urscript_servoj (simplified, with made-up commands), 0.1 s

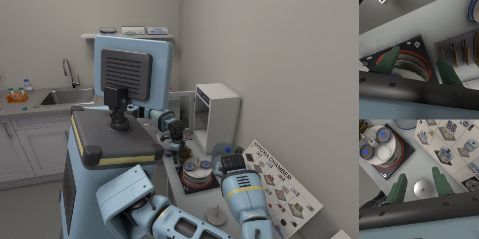R joints 124 72 -97 132 -94 59 23, 439 -228 234, 43 38 -82, 65 -76 -2, 50. L joints 99 38 -89 118 80 -86 29, 408 129 92, 3 -5 -100, 77 63 -1, 74. Torso joints 466. Base. Camera -72 -628 850, 47 74 -49, 85 -53 2
right: servoj([2.1601, 1.2491, -1.6892, 2.3003, -1.6364, 1.0359, 0.4063])
right: rq_move(140)
left: servoj([1.7229, 0.6704, -1.5446, 2.0601, 1.3877, -1.5095, 0.5039])
left: rq_move(84)
set_torso([0.466])
set_base([0.000, 0.000, 0.0000])

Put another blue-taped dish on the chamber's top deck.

right: servoj([2.1604, 1.2486, -1.6894, 2.3007, -1.6369, 1.0371, 0.4075])
left: servoj([1.7069, 0.7905, -1.5537, 2.0542, 1.3912, -1.4885, 0.4076])
